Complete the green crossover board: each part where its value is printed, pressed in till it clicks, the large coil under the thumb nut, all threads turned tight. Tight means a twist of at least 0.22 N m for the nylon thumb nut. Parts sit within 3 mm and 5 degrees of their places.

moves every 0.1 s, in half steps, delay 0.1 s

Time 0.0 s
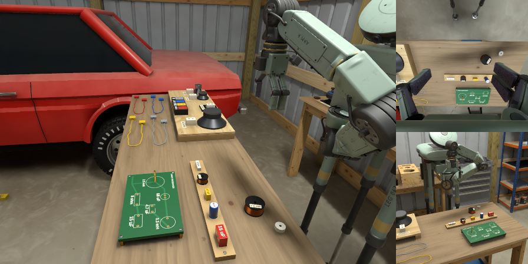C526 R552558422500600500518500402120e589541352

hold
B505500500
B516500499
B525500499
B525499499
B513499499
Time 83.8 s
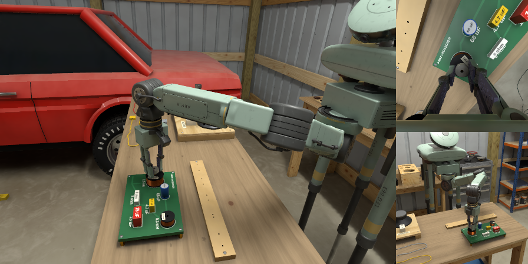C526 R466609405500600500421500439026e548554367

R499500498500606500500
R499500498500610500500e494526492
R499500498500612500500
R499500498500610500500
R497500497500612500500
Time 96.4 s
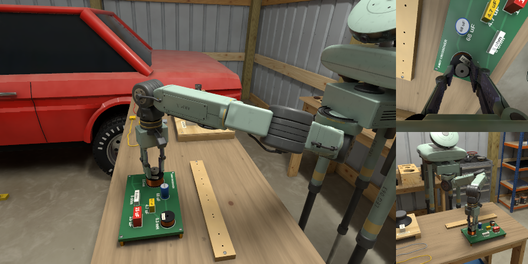C526 R466610405500600500419500441035e548554367

R500500500500544500500
R500500500500588500500
R499500498500606500500
R499500498500612500500
R499500498500612500500
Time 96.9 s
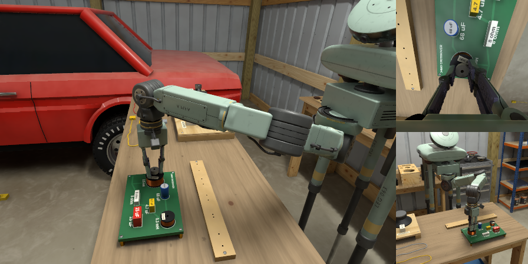C526 R466610405500600500402500482026e547557366

R497500497500612500500
R497500497500610500500
R497500497500610500500
R494500499500608500500
R494500499500608500500
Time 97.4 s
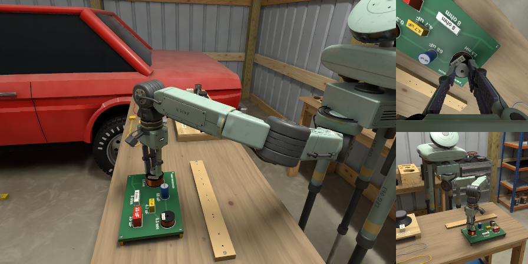C526 R467610405500600500435500576026e546562364

R494500499500610500500
R494500499500610500500
R494500500502612500500
R494500500501612502500
R494500500501608502500
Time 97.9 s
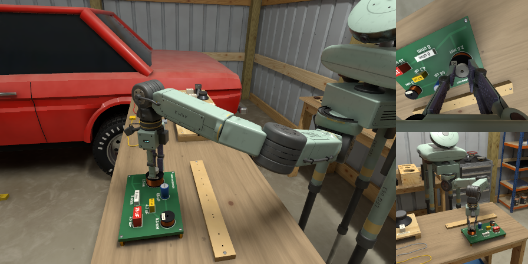C526 R467610405501600500532500595026e545566364

R493500502502612500500
R493500502502612500500
R495500503502610500500
R495500503502610500500e500494502
R495500503502610500500
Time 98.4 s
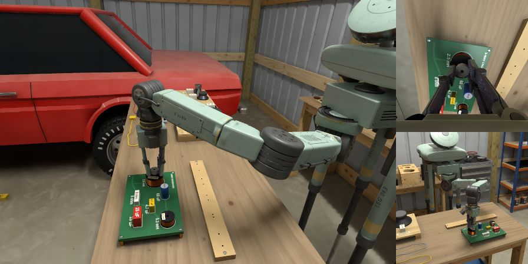C526 R466610405501600499597500523026e544569364

R497500503502610500500
R497500503502612499500
R497500503502610499500
R497500503502612499500e501490502
R499500504502608500500
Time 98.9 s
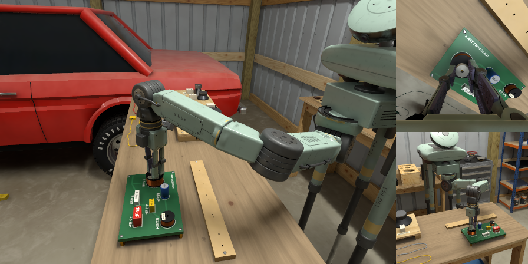C526 R466610405500600500569500427026e544570364

R500500502500608500500
R500500502500610500500
R500500502502604500500
R500500502500566500500
hold
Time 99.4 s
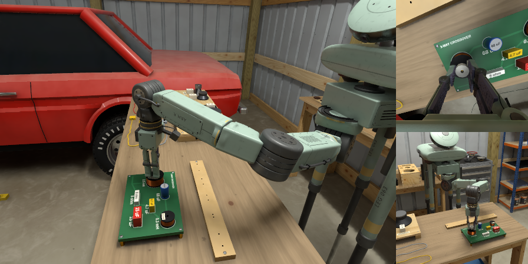C526 R466610405500600500476500403026e544570364

hold
hold
R500500500500498500510
R500500500500490500500
R500500500500452500500
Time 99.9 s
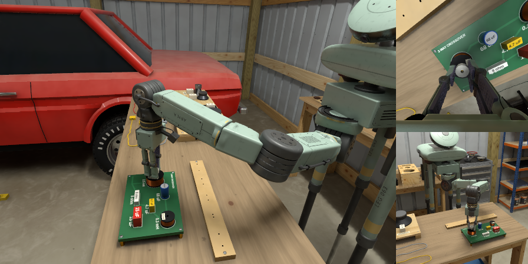C526 R466610405500600500466500406027e543570364

R500498500500414500500
R500498500500398500500
R498500500500392500500
R498500500500394500500
R500500500500392500500
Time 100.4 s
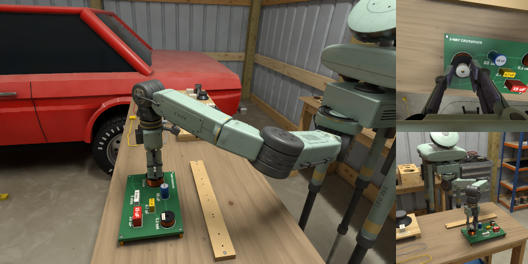C526 R466610405500600500537500407036e544568364

R500500500500392500500
R500500498500392500500
R500500498500396500500
R500500498500394502500
R500500500500392502500
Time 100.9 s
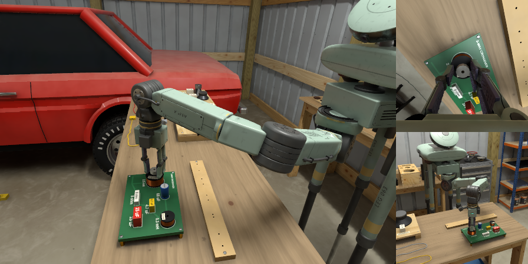C526 R466610405501600500598499482036e545564364

R500500500500392500500e505478505
R500498500500396500500
R500500498500394500500
R500500498500394500500
R500500500500394500500
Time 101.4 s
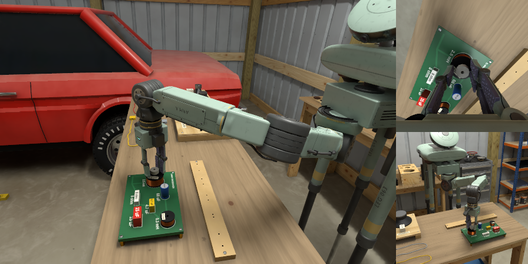C526 R466610405500600500568500573036e546559365

R500498500500392500500
R502500500500394500500e500502498
R502500500500394500500
R500502500500392500500e502496500
R500498500500394500500e499506498
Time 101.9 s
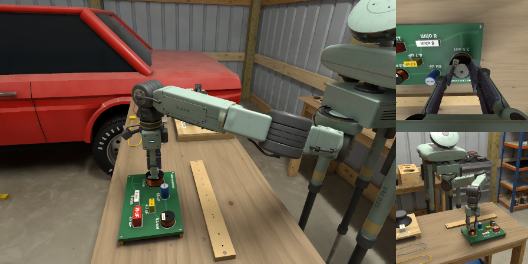C526 R466610405500600500475500597036e547557366

R500500500500392500500
R500502500500394500500e500496502
R502500500498400500481e498506500
R501498502500438500500
R500500500500488500500
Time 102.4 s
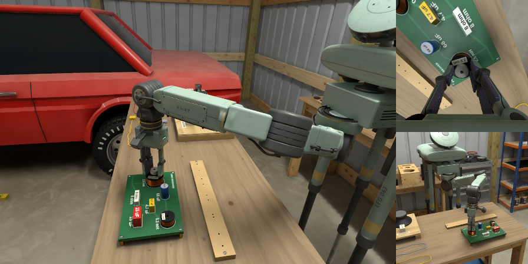C526 R466610405500600500406500534036e547557366

R500500500500544500500
R498500500500586500500
R498500500500606500500
R496500499500608500500
R496500499500612500500
